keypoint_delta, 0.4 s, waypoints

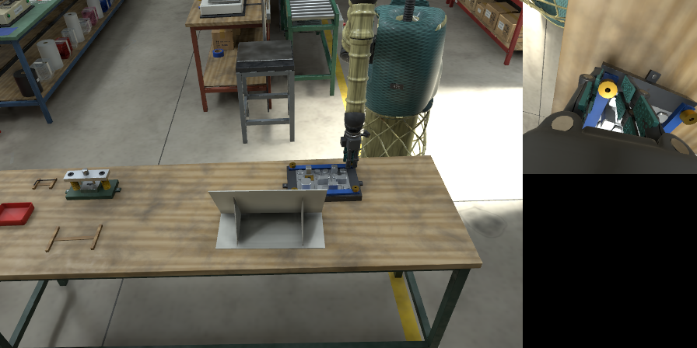R 335 1210 1513, 0 100 0, 9 0 -100, 34. Base. Camera 1276, -3 64 77, 100 5 0

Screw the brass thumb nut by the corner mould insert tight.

R500499500463500474536500526 B500500500
